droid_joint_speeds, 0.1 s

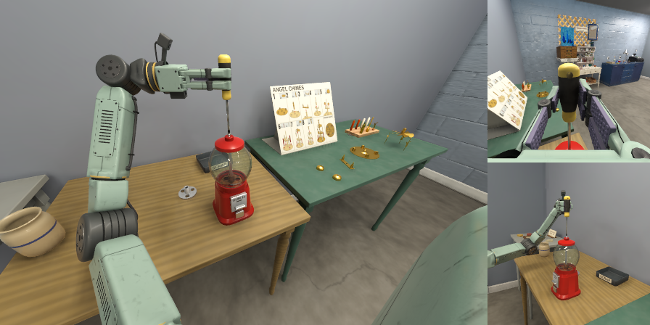R joints -16 86 31 77 40 83 35, 639 -259 475, -49 -87 -2, -87 49 -2, 30. Torso joints 618. Base. Camera 230 -49 522, 70 -46 -55, -55 -83 0

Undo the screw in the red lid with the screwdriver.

[-0.40, -0.09, 0.11, 0.70, 0.45, -0.69, -0.41, 0.85, 0.000, 0.000, 0.000, 0.00]
